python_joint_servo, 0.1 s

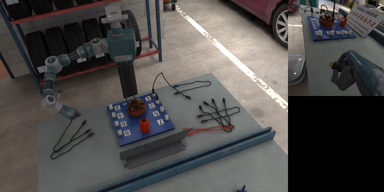R joints 82 67 -95 73 133 -76 -61, 494 -332 38, -32 16 -93, 44 90 0, 2, tips 18 36 105, 18 62 107, 6 45 63, -10 42 57, -22 41 52. Torso joints 686. Base. Camera 1705 208 1283, -73 -3 -68, 4 100 -9
arm.servo_j([1.437, 1.176, -1.652, 1.280, 2.323, -1.335, -1.059])
arm.gripper.move(0.002)
arm.move_thumb(0.018, 0.036, 0.105)
arm.move_index(0.018, 0.062, 0.107)
arm.move_middle(0.006, 0.045, 0.063)
arm.move_ring(-0.010, 0.042, 0.057)
arm.move_little(-0.022, 0.041, 0.052)
torso.move(0.686)
base.move(0.000, 0.000, 0.000)

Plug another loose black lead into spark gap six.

arm.servo_j([1.440, 1.176, -1.650, 1.279, 2.323, -1.338, -1.056])
arm.gripper.move(0.000)
arm.move_thumb(0.020, 0.050, 0.097)
arm.move_index(0.021, 0.046, 0.100)
arm.move_middle(0.006, 0.045, 0.064)
arm.move_ring(-0.011, 0.042, 0.056)
arm.move_little(-0.021, 0.041, 0.051)
